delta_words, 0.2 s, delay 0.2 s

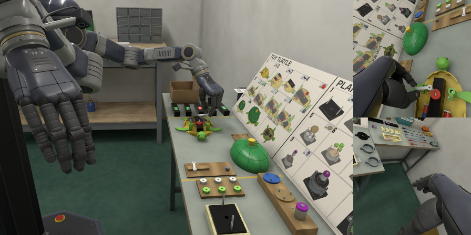R -158 191 351, 0 100 0, 70 0 -71, 96, tips 15 -12 123, 21 106 124, 4 106 125, -13 107 122, -28 104 102. L 129 365 932, 2 100 -5, -64 5 76, 0, tips 15 -37 124, 16 -58 125, 6 -44 69, -10 -41 61, -21 -40 55. Camera 436, 1 38 92, 100 -3 0

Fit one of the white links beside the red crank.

R right 0 L right 2 down 16 away 1 ccw 1t501495499i501505498m500500500r500500501l500500500
